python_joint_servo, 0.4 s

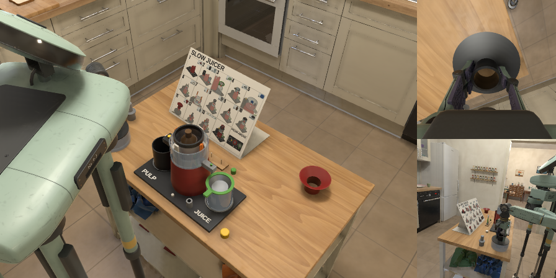R joints -89 91 85 134 86 93 -78, 547 129 81, 0 0 -100, -54 84 0, 49. Torso joints 618. Base. Camera -441 -549 1100, 69 19 -70, 26 -97 -1
arm.servo_j([-1.552, 1.587, 1.484, 2.336, 1.499, 1.619, -1.358])
arm.gripper.move(0.049)
torso.move(0.618)
base.move(0.000, 0.000, 0.000)

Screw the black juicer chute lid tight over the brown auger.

arm.servo_j([-1.549, 1.597, 1.463, 2.334, 1.477, 1.627, -1.361])
arm.gripper.move(0.039)
